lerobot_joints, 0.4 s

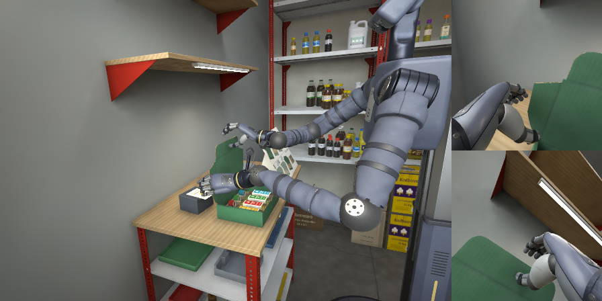R joints 52 11 -75 90 -45 -74 87, 663 23 319, 88 -4 -47, 47 -2 88, 45, tips 15 17 125, 21 77 126, 4 77 126, -12 78 122, -27 80 109. L joints 18 31 -28 95 -3 -33 94, 654 202 168, 58 -54 -61, -79 -57 -24, 75, tips 15 -2 124, 21 -92 125, 4 -92 125, -12 -92 122, -28 -93 107. Torso joints 841. Base. Camera 247 995 536, 39 -89 -25, -92 -39 -5
{"right_j1.pos": 52.0, "right_j2.pos": 11.4, "right_j3.pos": -75.3, "right_j4.pos": 90.2, "right_j5.pos": -45.4, "right_j6.pos": -74.5, "right_j7.pos": 87.4, "right_grip.pos": 47, "right_thumb_x.pos": 15.2, "right_thumb_y.pos": 17.0, "right_thumb_z.pos": 124.7, "right_index_x.pos": 21.0, "right_index_y.pos": 76.7, "right_index_z.pos": 125.7, "right_middle_x.pos": 4.4, "right_middle_y.pos": 77.3, "right_middle_z.pos": 125.7, "right_ring_x.pos": -12.4, "right_ring_y.pos": 77.8, "right_ring_z.pos": 121.6, "right_little_x.pos": -27.5, "right_little_y.pos": 79.5, "right_little_z.pos": 109.1, "left_j1.pos": 17.5, "left_j2.pos": 31.0, "left_j3.pos": -28.0, "left_j4.pos": 95.2, "left_j5.pos": -2.6, "left_j6.pos": -33.4, "left_j7.pos": 94.1, "left_grip.pos": 79, "left_thumb_x.pos": 14.9, "left_thumb_y.pos": -1.7, "left_thumb_z.pos": 124.4, "left_index_x.pos": 21.1, "left_index_y.pos": -92.0, "left_index_z.pos": 125.0, "left_middle_x.pos": 3.8, "left_middle_y.pos": -92.1, "left_middle_z.pos": 125.4, "left_ring_x.pos": -12.1, "left_ring_y.pos": -92.1, "left_ring_z.pos": 121.6, "left_little_x.pos": -28.1, "left_little_y.pos": -93.2, "left_little_z.pos": 107.4, "t1.pos": 841.3, "forward.pos": 0.0, "left.pos": 0.0, "turn_left.pos": 0.0}

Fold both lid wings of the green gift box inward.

{"right_j1.pos": 51.9, "right_j2.pos": 11.6, "right_j3.pos": -75.3, "right_j4.pos": 90.3, "right_j5.pos": -45.5, "right_j6.pos": -74.5, "right_j7.pos": 87.4, "right_grip.pos": 47, "right_thumb_x.pos": 15.3, "right_thumb_y.pos": 16.7, "right_thumb_z.pos": 124.8, "right_index_x.pos": 21.1, "right_index_y.pos": 76.9, "right_index_z.pos": 125.9, "right_middle_x.pos": 4.4, "right_middle_y.pos": 77.2, "right_middle_z.pos": 125.7, "right_ring_x.pos": -12.4, "right_ring_y.pos": 77.6, "right_ring_z.pos": 121.5, "right_little_x.pos": -27.3, "right_little_y.pos": 79.2, "right_little_z.pos": 109.6, "left_j1.pos": 16.9, "left_j2.pos": 28.8, "left_j3.pos": -27.2, "left_j4.pos": 93.4, "left_j5.pos": -5.0, "left_j6.pos": -32.1, "left_j7.pos": 94.2, "left_grip.pos": 78, "left_thumb_x.pos": 15.1, "left_thumb_y.pos": -2.3, "left_thumb_z.pos": 124.4, "left_index_x.pos": 21.1, "left_index_y.pos": -92.0, "left_index_z.pos": 124.9, "left_middle_x.pos": 3.8, "left_middle_y.pos": -92.6, "left_middle_z.pos": 125.5, "left_ring_x.pos": -12.1, "left_ring_y.pos": -92.0, "left_ring_z.pos": 121.6, "left_little_x.pos": -28.1, "left_little_y.pos": -93.3, "left_little_z.pos": 107.4, "t1.pos": 841.3, "forward.pos": -0.1, "left.pos": 0.0, "turn_left.pos": 0.0}
